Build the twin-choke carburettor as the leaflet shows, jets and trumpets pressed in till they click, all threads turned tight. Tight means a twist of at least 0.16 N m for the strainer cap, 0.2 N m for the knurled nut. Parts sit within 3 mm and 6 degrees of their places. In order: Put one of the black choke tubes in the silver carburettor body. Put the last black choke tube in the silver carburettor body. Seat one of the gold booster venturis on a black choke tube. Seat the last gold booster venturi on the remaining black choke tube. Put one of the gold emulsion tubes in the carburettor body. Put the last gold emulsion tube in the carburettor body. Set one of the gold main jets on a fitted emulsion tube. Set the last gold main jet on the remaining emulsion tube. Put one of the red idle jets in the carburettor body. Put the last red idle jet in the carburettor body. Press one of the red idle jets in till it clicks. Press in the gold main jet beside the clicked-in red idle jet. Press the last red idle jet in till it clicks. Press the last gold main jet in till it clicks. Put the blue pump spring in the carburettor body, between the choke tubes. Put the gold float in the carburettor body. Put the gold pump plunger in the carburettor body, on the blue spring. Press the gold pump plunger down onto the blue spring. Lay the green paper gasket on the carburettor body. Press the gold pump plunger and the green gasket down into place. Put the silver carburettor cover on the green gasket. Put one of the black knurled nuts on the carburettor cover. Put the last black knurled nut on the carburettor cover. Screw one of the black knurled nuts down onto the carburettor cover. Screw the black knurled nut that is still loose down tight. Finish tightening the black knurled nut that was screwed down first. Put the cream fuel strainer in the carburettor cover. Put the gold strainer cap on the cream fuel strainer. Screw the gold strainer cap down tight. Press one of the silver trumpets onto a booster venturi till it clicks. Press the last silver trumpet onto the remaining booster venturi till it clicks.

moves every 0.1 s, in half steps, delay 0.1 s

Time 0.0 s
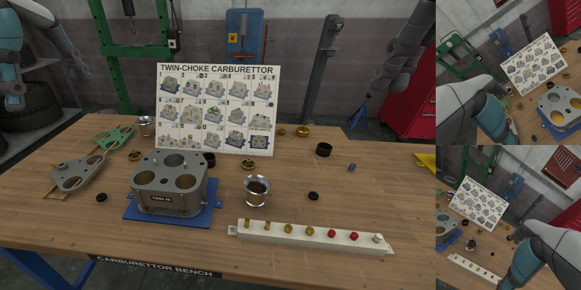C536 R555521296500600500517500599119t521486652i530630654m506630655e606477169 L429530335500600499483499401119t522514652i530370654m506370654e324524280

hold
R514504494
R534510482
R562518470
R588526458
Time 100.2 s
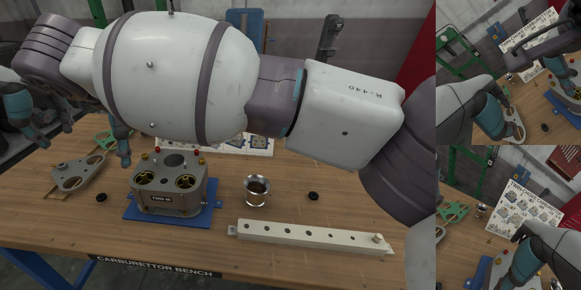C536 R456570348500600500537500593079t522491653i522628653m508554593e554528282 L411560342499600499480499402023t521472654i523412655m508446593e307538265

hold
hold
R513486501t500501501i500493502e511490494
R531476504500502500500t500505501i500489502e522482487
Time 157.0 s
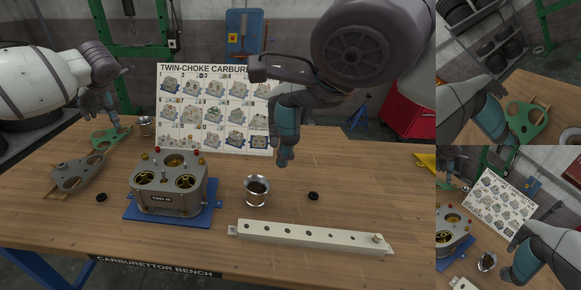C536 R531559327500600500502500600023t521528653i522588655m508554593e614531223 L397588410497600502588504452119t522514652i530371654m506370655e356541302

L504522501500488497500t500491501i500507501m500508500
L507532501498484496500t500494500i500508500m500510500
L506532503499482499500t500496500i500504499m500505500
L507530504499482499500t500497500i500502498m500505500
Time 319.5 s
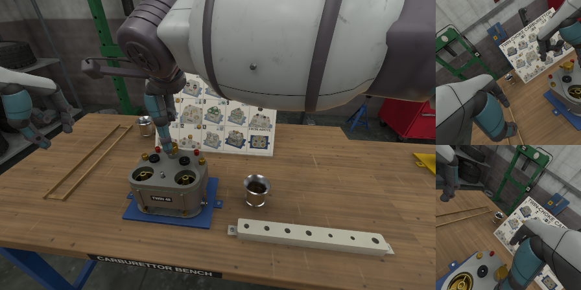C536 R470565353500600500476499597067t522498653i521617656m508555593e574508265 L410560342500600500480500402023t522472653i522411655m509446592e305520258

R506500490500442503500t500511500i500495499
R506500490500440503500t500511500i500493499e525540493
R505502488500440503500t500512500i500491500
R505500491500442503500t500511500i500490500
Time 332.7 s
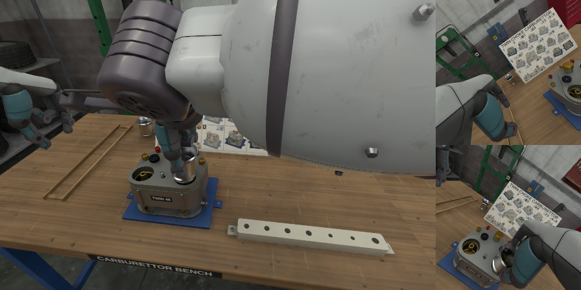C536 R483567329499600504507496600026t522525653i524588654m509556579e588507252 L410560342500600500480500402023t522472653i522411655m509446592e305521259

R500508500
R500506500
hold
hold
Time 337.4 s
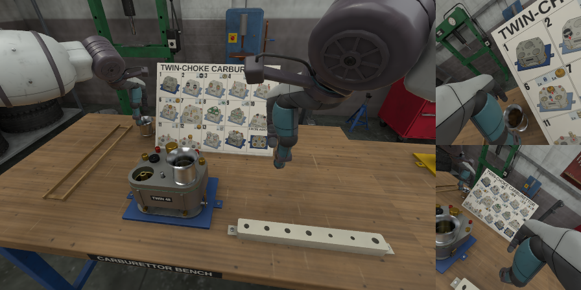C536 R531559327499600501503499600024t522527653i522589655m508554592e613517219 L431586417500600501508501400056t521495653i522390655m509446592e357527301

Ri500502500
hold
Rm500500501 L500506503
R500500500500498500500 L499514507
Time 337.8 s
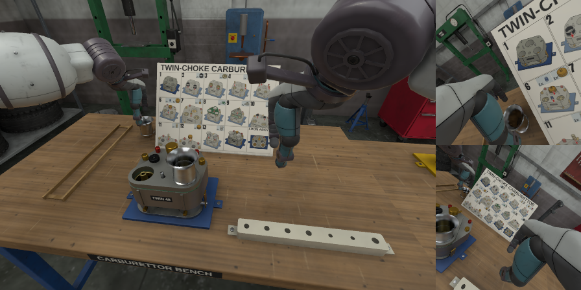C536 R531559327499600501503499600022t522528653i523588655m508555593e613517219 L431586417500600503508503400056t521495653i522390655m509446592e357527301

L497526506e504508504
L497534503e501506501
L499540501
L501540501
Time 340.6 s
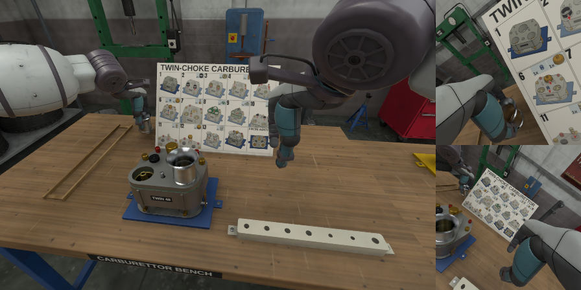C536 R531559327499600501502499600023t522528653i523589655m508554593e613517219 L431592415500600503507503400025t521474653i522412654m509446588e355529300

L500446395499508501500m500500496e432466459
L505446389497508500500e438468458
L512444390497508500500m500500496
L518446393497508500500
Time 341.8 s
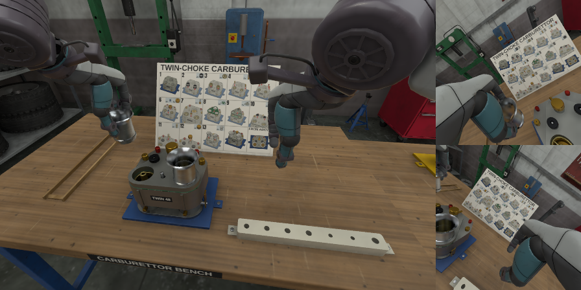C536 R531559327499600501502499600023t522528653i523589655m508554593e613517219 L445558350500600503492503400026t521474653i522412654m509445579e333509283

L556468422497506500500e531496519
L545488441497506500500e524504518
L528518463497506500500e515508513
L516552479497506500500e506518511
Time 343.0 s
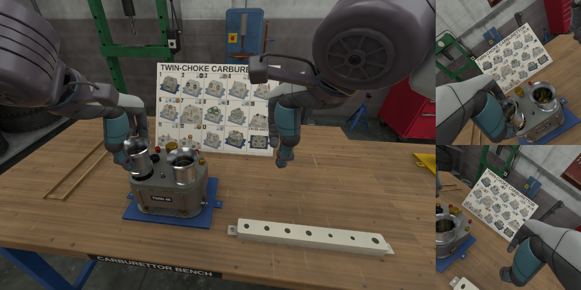C536 R531559327499600501502499600023t522528653i523589655m508554593e613517219 L458566331500600502483502401026t521474653i522412654m509445579e338513288

L499502501
hold
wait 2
L500504500500500497500
L500508500498500496500
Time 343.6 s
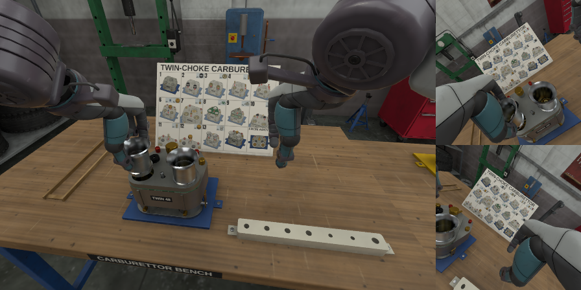C536 R531559327499600501502499600023t522528653i523589655m508554593e613517219 L458566331500600502483502401026t521474653i522412654m509445579e338513288

L500512500
L500512500
L500512500
L500508500501500499500
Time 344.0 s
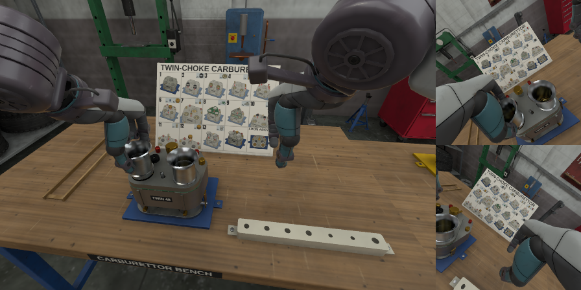C536 R531559327499600501502499600023t522528653i523589655m508554593e613517219 L458568331501600501483502401026t521474653i522412654m509445579e337515288

L500504500
hold
hold
L500510500t505460487i507539487e499498499
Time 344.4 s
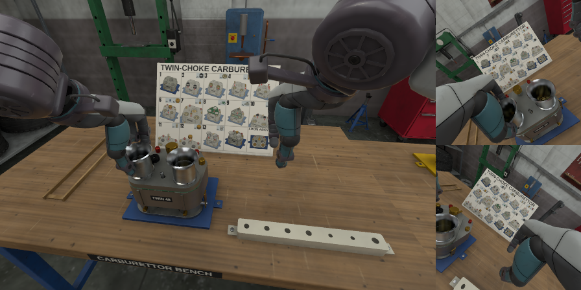C536 R531559327499600501502499600023t522528653i523589655m508554593e613517219 L458569331502600502483502401026t521474653i522412654m509445579e337516288

L500522500t506453483i508545482
L500526500t506452482i508547481m500499499
L501530499499500501500t507453482
L501530501t506454483i506548480
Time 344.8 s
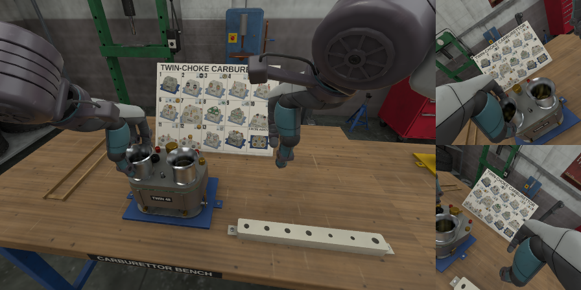C536 R531559326499600501502499600023t522528653i523589655m508554593e613517219 L458571331503600503483503401025t520473652i525411654m509445579e336516288

hold
L499528501
hold
Lt507456485i507546482
L500520503t507462488i506540486
L500514503t504474493i503529492m500500499
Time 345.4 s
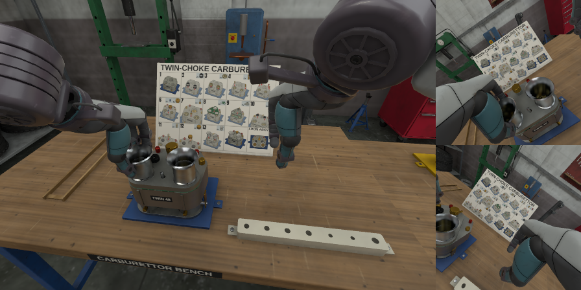C536 R531559326499600501502499600023t522528653i523589655m508554593e613517219 L458571331502600503484503401025t519472652i523411654m509444578e337517288

L501506501t500491498i499510498m500500499
L506500500t497500500i496500500m500500501
L501498499i499499500m500500501
Lt501499500i500499500
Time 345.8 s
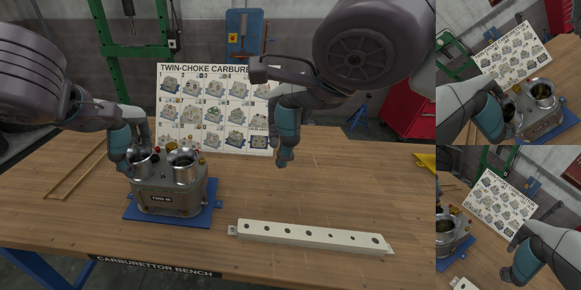C536 R531559327499600501502499600023t522528653i523589655m508554593e613517219 L458571331502600502484502401028t518475652i523411654m509444578e337516288

Lt501499500i500499500
Lt501502500i500498500
Lt501507500i499494500m500501504
Lt502511501i499489500m500502508
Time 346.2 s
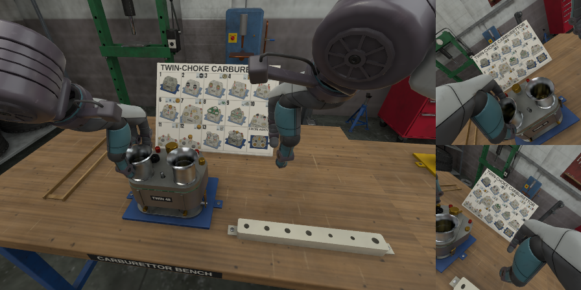C536 R531559327499600501502499600023t522528653i523589655m508554593e613517219 L458571331502600502483502401030t519476652i523408655m509444579e337516288

Lt502512501i499487500m500502509
Lt501511501i499488500m500501509
Lt501507500i499493500m500500506
Li500498500m500499504
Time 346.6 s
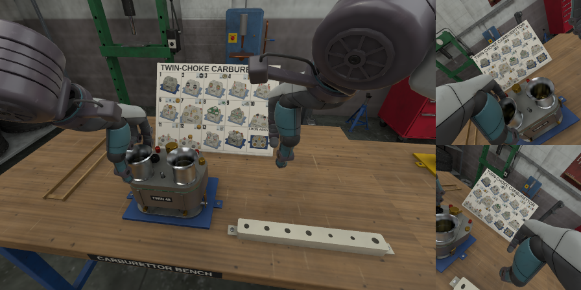C536 R531559327499600501502499600023t522528653i523589655m508554593e613517219 L458571331502600502483502401048t521488653i522394655m509446588e337516288

hold
L500496500m500500501
L500476500e501484496
L500454500e501474493
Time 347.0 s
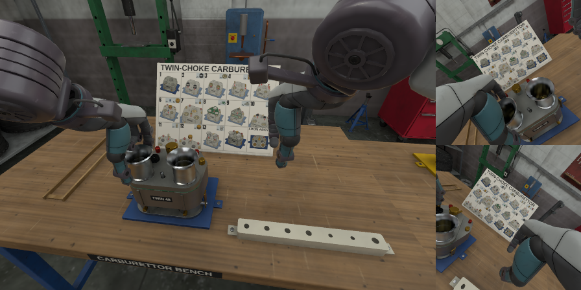C536 R531559327499600501502499600023t522528653i523589655m508554593e613517219 L458571331502600502483502401053t521492653i522392655m509445592e337516288

L500442500e504472493
L497444500e495476490
L478458504e483484483
L452474511499502501500
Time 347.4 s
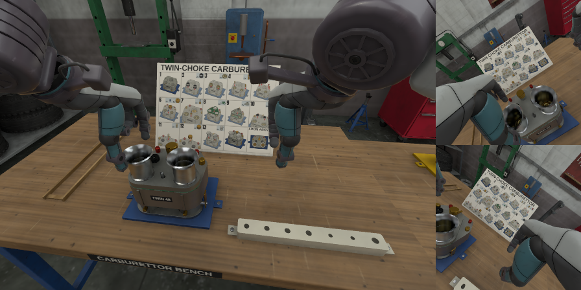C536 R531559327499600501502499600023t522528653i523589655m508554593e613517219 L458560331502600502483502401053t521492653i522392655m509446592e337511286

L418490520
L394498526497502500500e420530445
L381504528e416534435
L381508528499502501500e420538434
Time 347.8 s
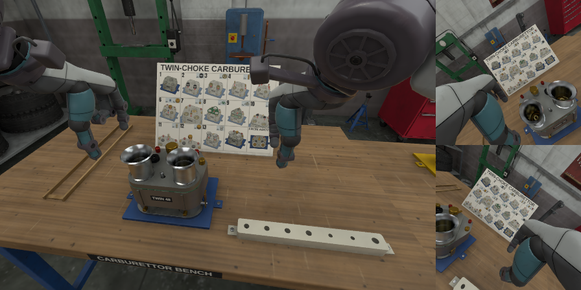C536 R531559327499600501502499600023t522528653i523589655m508554593e613517219 L443557335501600501482501402053t521492653i522392655m509446592e325514278

L384512528499502501500e430536435
L392514527499502501500e437536438
L415512520e453526450
L441510512
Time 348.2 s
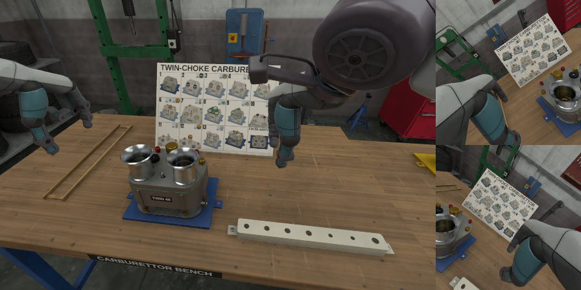C536 R531559327499600501502499600023t522528653i523589655m508554593e613517219 L418559341501600500480500402053t521492653i522392655m509446592e309522264

L471506506499500501500
hold
hold
hold
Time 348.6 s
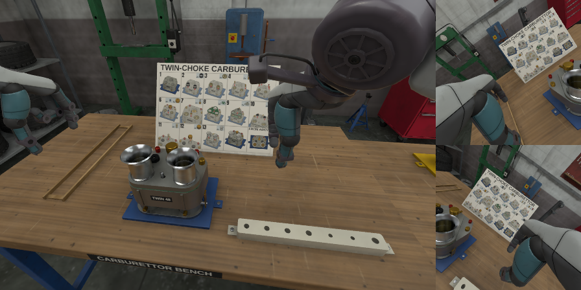C536 R531559327499600501502499600023t522528653i523589655m508554593e613517219 L410560342501600499480499402053t521492653i522392655m509446592e305524260

hold
hold
hold
hold
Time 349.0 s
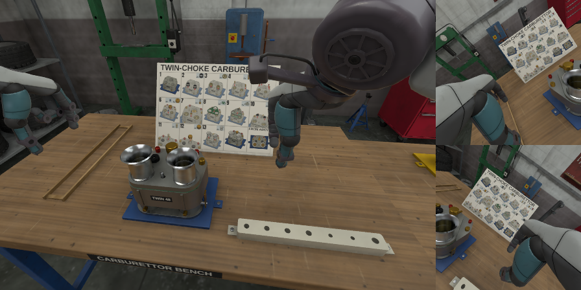C536 R531559327499600501502499600023t522528653i523589655m508554593e613517219 L410560342500600499480499402053t521492653i522392655m509446592e305524260

hold
hold
hold
hold
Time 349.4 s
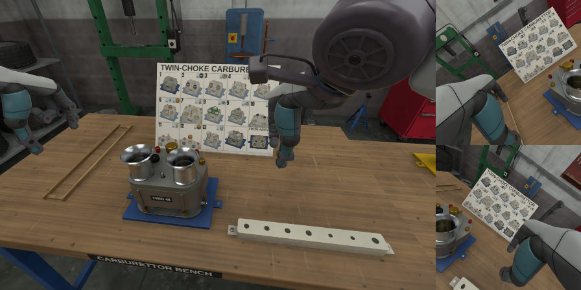C536 R531559327499600501502499600023t522528653i523589655m508554593e613517219 L410560342500600499480499402053t521492653i522392655m509446592e305524260

done
